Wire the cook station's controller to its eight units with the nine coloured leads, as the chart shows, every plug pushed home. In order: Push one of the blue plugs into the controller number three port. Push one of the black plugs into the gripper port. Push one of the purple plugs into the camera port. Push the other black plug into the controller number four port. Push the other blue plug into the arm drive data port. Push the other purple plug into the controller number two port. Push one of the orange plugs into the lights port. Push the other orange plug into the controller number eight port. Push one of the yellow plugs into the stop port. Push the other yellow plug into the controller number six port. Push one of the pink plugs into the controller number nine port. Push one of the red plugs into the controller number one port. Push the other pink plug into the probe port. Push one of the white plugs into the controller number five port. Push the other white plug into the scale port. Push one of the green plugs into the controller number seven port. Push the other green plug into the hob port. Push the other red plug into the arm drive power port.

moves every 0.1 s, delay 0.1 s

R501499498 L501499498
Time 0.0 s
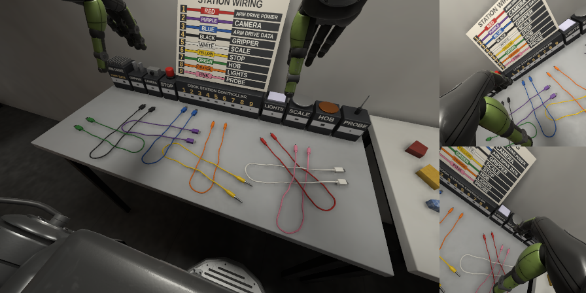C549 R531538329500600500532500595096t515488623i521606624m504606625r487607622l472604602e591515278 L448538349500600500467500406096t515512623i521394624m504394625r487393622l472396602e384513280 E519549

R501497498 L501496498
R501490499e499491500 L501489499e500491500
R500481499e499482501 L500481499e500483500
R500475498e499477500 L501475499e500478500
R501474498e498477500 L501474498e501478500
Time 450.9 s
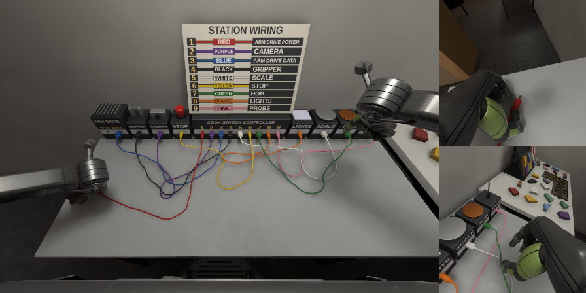C551 R603597347497594534600500509015t515525624i515568626m506543574r490540566l479539560e626542268 L387645320493596528597500526012t518472607i518434608m506457574r490459566l479461560e371560268 E500551

hold
L500499500
hold
hold
L502499499500494500500
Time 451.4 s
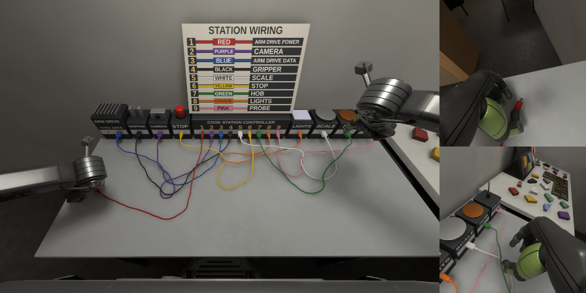C551 R603597347497594534600500509015t515525624i515568626m506543574r490540566l479539560e626542268 L387643320493596528597500526012t518472607i518434608m506457574r490460566l479461560e370559266 E500551

L503499499500487500500
L504499500500481500500
L505499500500477500500
L506499499500475500500
L505500499500475500500
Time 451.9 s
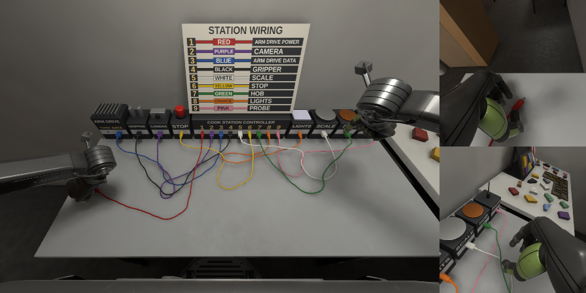C551 R603597347497594534600500509015t515525624i515568626m506543574r490540566l479539560e626542268 L388643320484596525584500554012t518472607i518434608m506457574r490460566l479461560e373560273 E500551

L505500499500476499500
L505500500499477499500
L504500500499481500500
L502500500500486500500
L501500499
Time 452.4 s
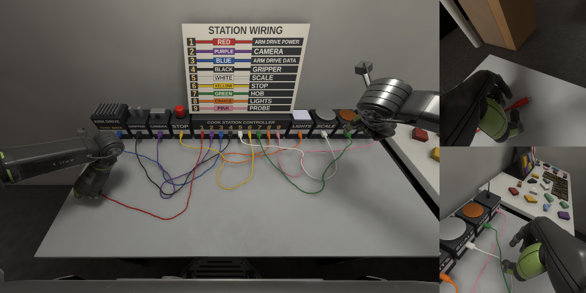C551 R603597347497594534600500509015t515525624i515568626m506543574r490540566l479539560e626542268 L390643320476596516556500583012t518472607i518434608m506457574r490460566l479461560e378564280 E500551

L500500499500498500500
hold
L500499499
L499499499
L496501499
L493503500500501500500
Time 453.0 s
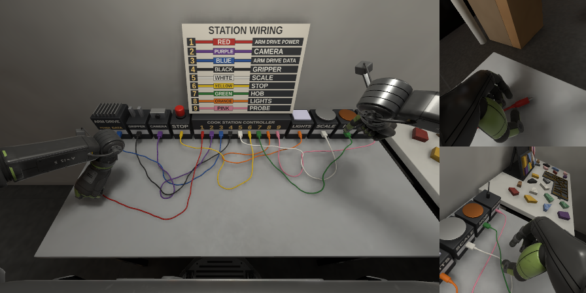C551 R603597347497594534600500509015t515525624i515568626m506543574r490540566l479539560e626542268 L391644320475596515552500585012t518472607i518434608m506457574r490460566l479461560e378564281 E500551

L491506499500502500500
L490508499500502500500
L493510499
L497510500501501500500e502501503
L500508500
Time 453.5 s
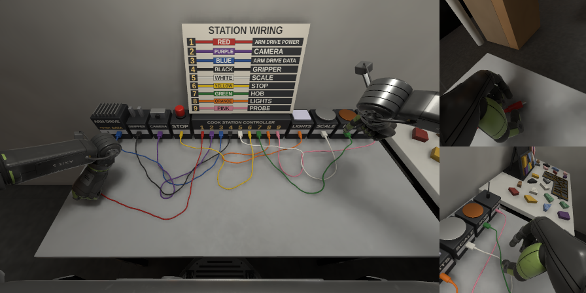C551 R603597347497594534600500509015t515525624i515568626m506543574r490540566l479539560e626542268 L386647320475596515554501584012t518472607i518434608m506457574r490460566l479461560e378565280 E500551

L501504500
L501502499
L500500499
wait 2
L500499499t500495500i500505500
hold
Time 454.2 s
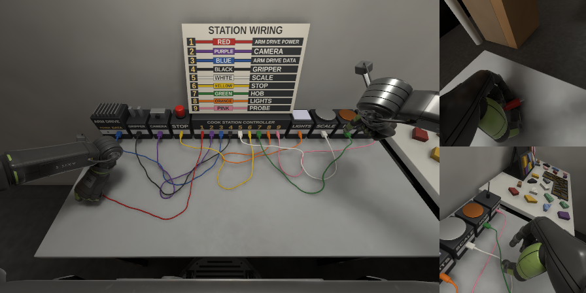C551 R603597347497594534600500509015t515525624i515568626m506543574r490540566l479539560e626542268 L386650320475596516555500584012t518472607i518434608m506457574r490460566l479461560e378565281 E500551

L500498499
Li501505500
L500499499t500499500i501505500
L500499499t500498500i501505500
L500497499t500501499i500501499
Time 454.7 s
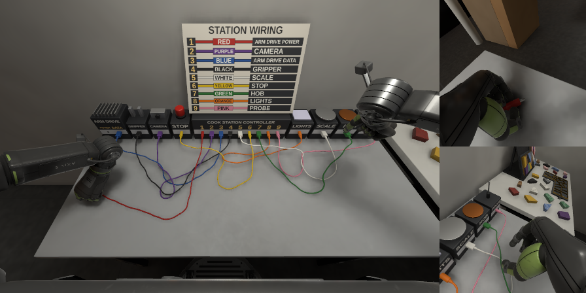C551 R603597347497594534600500509015t515525624i515568626m506543574r490540566l479539560e626542268 L386650320476596516555500584003t518467607i519441608m506457574r490460566l479461560e378565281 E500551

L500493499t501495497i501505497m500500499r500500499l500500499
L500482501500501500500t501488493i502511493m500500497r500500497l500500497
L500472503501504499500t502484491i503514491l501500497
L499466511502512497500m500500497r500500497
L498465521504521496500t502485492i503515491m500500497r500500497l501499497
